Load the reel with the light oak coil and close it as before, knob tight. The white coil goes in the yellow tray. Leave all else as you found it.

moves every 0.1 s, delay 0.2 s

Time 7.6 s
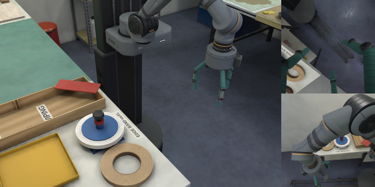C538 R570664469499600500582501557128e533564507

hold
B505500500
B518500500
B535500500
B547500500
B549500500
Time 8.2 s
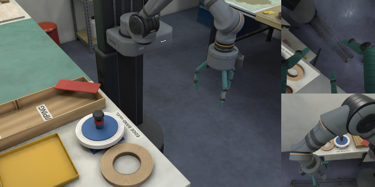C538 R572664466500600499582501557128e535564505

B542500500
B527500500
hold
hold
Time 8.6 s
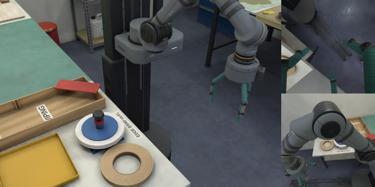C538 R583665448499600500582501557128e546564489

hold
hold
hold
hold
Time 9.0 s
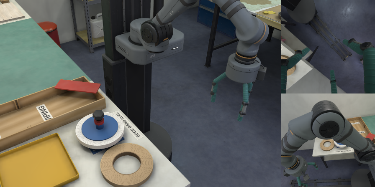C538 R583664449499600500582501557128e547564487

hold
R494500501500505500460
R487500500500511499460
R474499500500520499460
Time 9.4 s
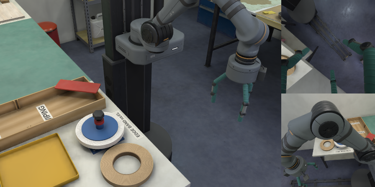C538 R583664449499600500583501556128e547564487

R462499501500528500500
R453499502500536500500
R448498502501540500500
R445498502501542500460
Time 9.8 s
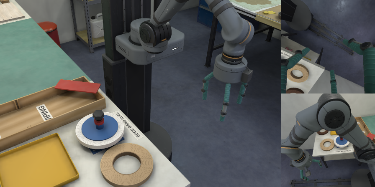C538 R571664449500600500597500525128e540561488

R444499502501543501460
R445499503501543501460
R445499503501543501460
R444498502500543501467
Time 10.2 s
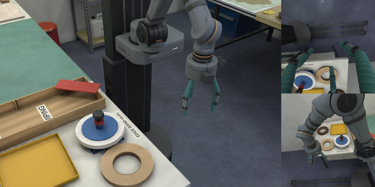C538 R550663450501600500595499470103e526556492

R444498502500543501500
R445499502501543500500
R445499502501543500500
R444499501500543501500
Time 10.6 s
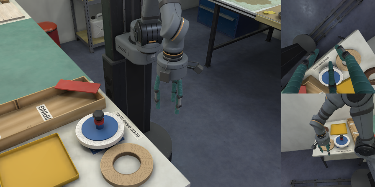C538 R523663451501600500551499414062e514553497

R444498502500543501500
R445498502501543501500
R444498502501543501500
R445499502501542501500
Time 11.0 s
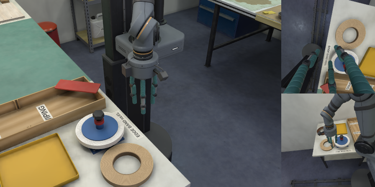C538 R500662452501600500489500401061e504552499

R445499502500543501500e475502497
R446501502500546501500
R449504502500549501500
R461509501500550501500
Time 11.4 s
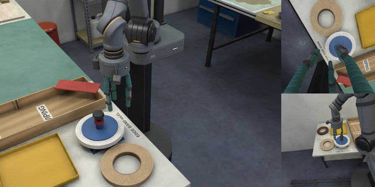C538 R476662453501600500431500428061e494553498

R475512500500548501500
R487512500500537501500
R495509500500523501500
R499505500500511500500
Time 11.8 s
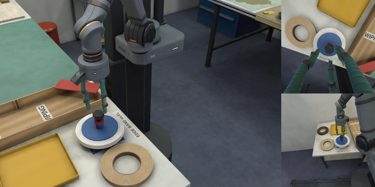C538 R461666454501600500400501491061e486555494

hold
hold
hold
R500505501500501501500
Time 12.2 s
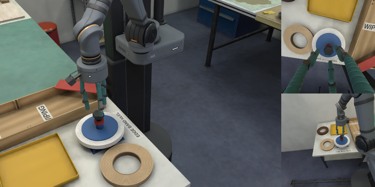C538 R460667454501600500400501506061e485556492

R500511501500504501500
R500516501500509500500
R499518500500514500500
R499516500500514500500
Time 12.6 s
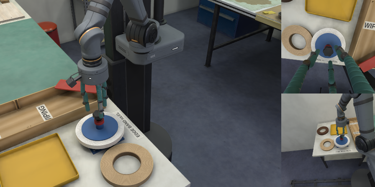C538 R460670454500600500400500508061e485557491

R500512500500511500500
R500506501500506500500
hold
R500500500
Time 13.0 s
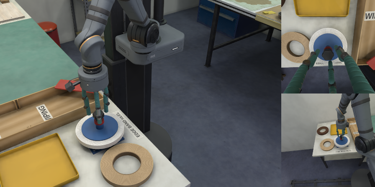C538 R460677454500600500404500528061e483559487

R500500500500500500467
hold
hold
hold
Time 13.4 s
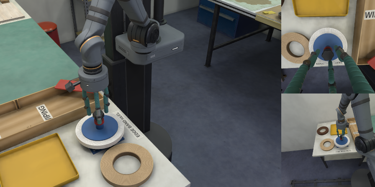C538 R460677454500600500404500529057e483559487

hold
R500500500
hold
hold
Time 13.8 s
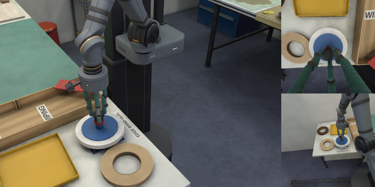C538 R460677454500600500404500528042e483559487

hold
hold
R500500500500488500500
R500500500500475500500
R500500500500461500500
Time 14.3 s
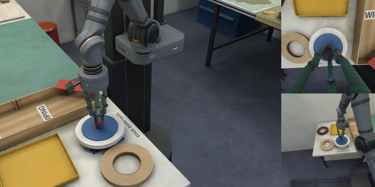C538 R460677454500600500404500528042e483559487

R500500500500450500500
R500500501500445501500
R500500501500445501500e492497503
R500500501500445500500
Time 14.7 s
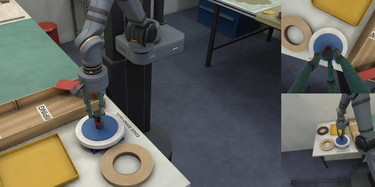C538 R460677454500600500403500476042e482559487

R500500501500445500500
R500500501500444501500
R500500501500445500500
R500500501500445500500
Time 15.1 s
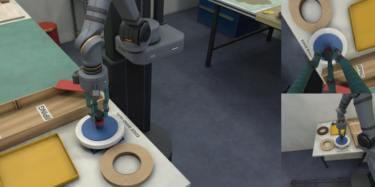C538 R460677454500600500451500413042e479558488

R500500501500445501500
R500500501500445501500
R500500501500444501500
R500500501500445501500
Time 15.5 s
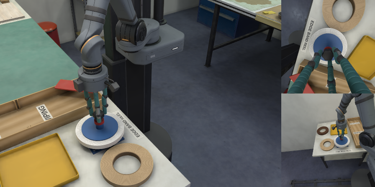C538 R460677454501600500530500405042e476558489

R500500501499445501500
R500500501499445501500
R500500501499445501500
R500500501499445501500
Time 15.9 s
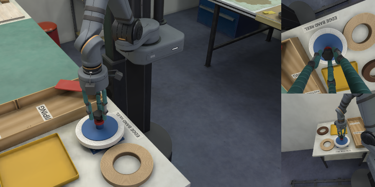C538 R460677454501600500590499457042e474558490

R500500500499445501500
R500500500499445500500
R500499500499445500500
R500499500499445500500
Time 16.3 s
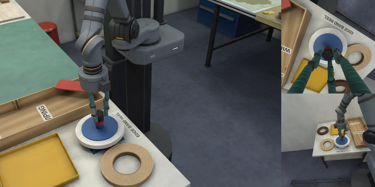C538 R460677454500600501593500536042e473558491

R500498500499444500500
R500498500499445500500
R500498500499445500500
R500497500499445500500
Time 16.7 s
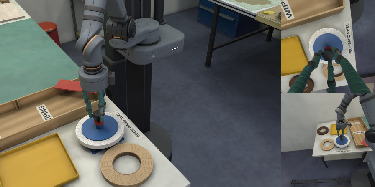C538 R460677454500600501537499593042e471559492

R500497500499447500500
R501497500499456500500
R501496500499468500500
R501496500500483499500
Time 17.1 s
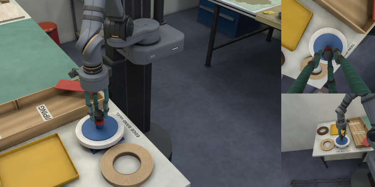C538 R460677454500600500467500594042e470559493

hold
hold
hold
R501498500499502500512
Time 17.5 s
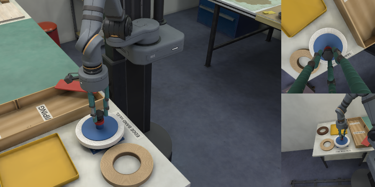C538 R460677454500600500433500575042e469559494

R501500500499506500500
R500500501500514499500
R499501501501524499500
R499501500501537499500
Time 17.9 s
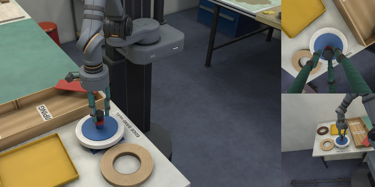C538 R460676454499600499438500579052e469559494

R500501501500549500500e500501500
R501500501500553500500
R500500501500554500500
R500500500500554499500
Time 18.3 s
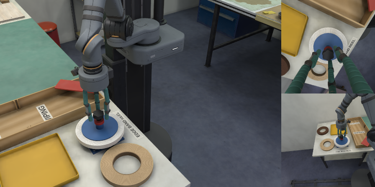C538 R460677454500600500493500600054e469559493

R500500499500554499500
R500500500500554500500
R500500500501554500500
R500500500500554500500
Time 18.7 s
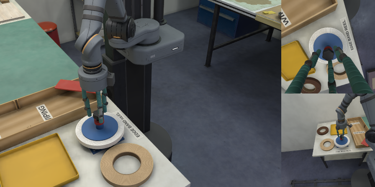C538 R460676454500600500567500574054e471559493

R500500499500554500500
R500500500500554500500
R500500500500555499500
R500500500500554500500
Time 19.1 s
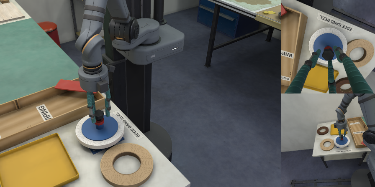C538 R460677454500600500600500502054e473558491

R500500500500554500500
R500500500500553500500
R500500500500554500500
R500500500500555500500
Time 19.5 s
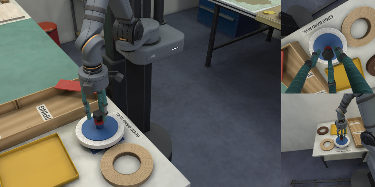C538 R460677454500600500578500437054e475558490

R500500500500554500500
R500500500500554500500
R500500500500554500500
R500500500500555499500e502501499
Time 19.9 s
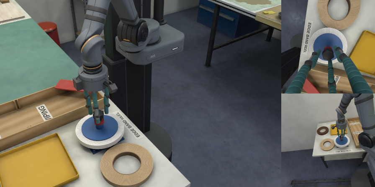C538 R460677454500600500498500400054e478558489

R500500500500555499500
R499500500500554500500
R500500500501554500500
R501500500501554500500
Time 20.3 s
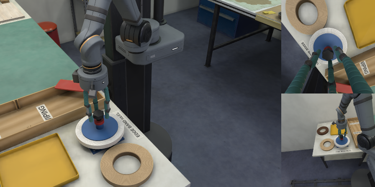C538 R460677454501600500426500432054e479558488

R500500500500552500474
R500500500500543500500
R500500500500532500500
R500500500500518500500
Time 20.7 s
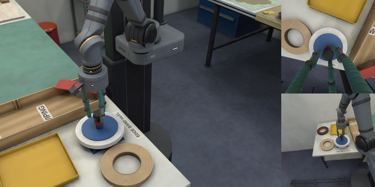C538 R460677454501600500400501503049e482559487

hold
R499500500500492501500
R499500500500478501500
R499500500500462500500
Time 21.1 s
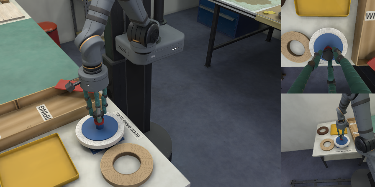C538 R460677454500600500403501525042e483559487

R499500500500451501500
R499500500500445501500e493497502
R499500500500445501500
R499500500500445501500
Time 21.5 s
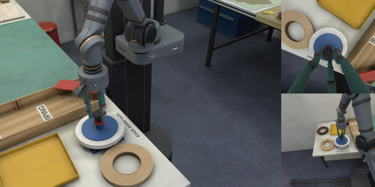C538 R460677454501600500406501466042e482559487

R499500500500444501500
R499500500499444501500
R499500500499445501500
R500500500499445501500
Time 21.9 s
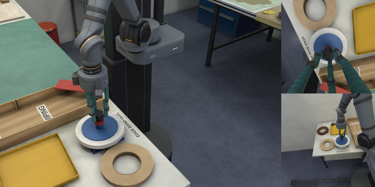C538 R460677454501600500461501408042e479558488

R500500500499445501500
R500500500499445501500
R500500500499445501500
R500500500498444501500
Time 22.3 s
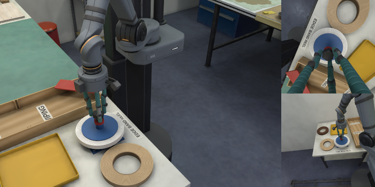C538 R460676454501600501540501408042e477558489

R500500500498445500500
R500500500499445500500
R500500500499445500500
R500500500499445500500e492500507
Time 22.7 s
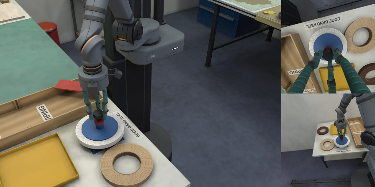C538 R460676454500600501590500457042e475558490

R500500500499445500500
R500499500499446500500
R500499500499446500500
R500499500499445500500
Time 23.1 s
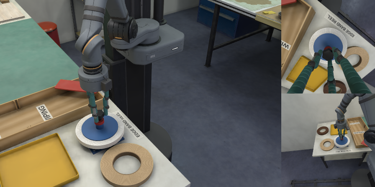C538 R460676454500600501589500546042e472559491

R500498500499444500500
R500498500499445500500
R500498501499445500500
R500497501499445500500
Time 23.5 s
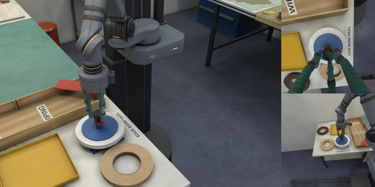C538 R460676454500600501537500593042e471559492

R500497501499447500500
R500497501499457500500
R500496501499468500500
R500496501500483499500
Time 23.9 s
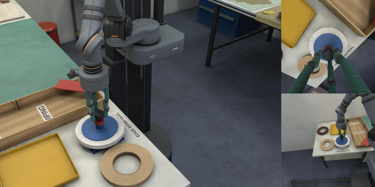C538 R460676454500600500459500591042e469559494

R500496501500494499500
hold
hold
R500498501499503500512
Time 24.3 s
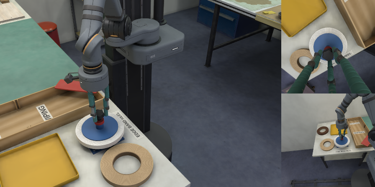C538 R460676454500600500433500574042e469560494

R500499500499506500500
R500500500500514499500
R500501500500524499500
R500501500500538499500
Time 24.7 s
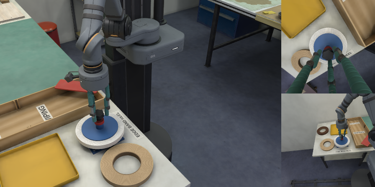C538 R460676454500600499438500578051e469559494

R500500500500549500500
R501500500501553500500
R501501500501553500500
R500501500500554500500
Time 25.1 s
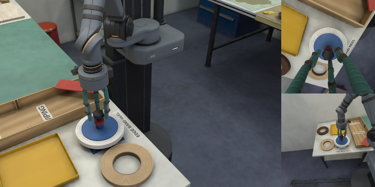C538 R460676454500600500494500600054e470559494

R499500500500555500500
R500499501500555499500
R500500500500555499500
R500500500500554500500
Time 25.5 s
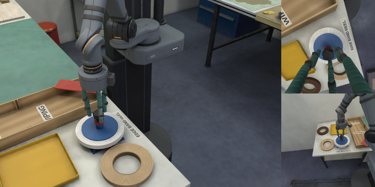C538 R460676454500600500567500574054e471558492

R500500500500554500500e502500499
R500500500500554500500
R499500500500555500500
R500500500500554499500
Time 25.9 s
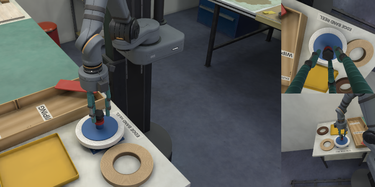C538 R460676454500600500600500503054e473558491

R501500500500554499500
R500500500500555500500
R500500500501554500500
R500500500501554500500
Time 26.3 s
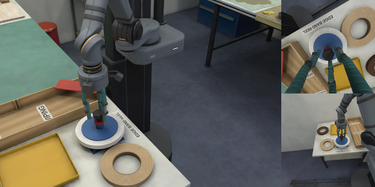C538 R460676454501600500571499429054e475558490

R500500500500554500500
R500500500500554500500
R500500500500554500500
R500500499500554500500
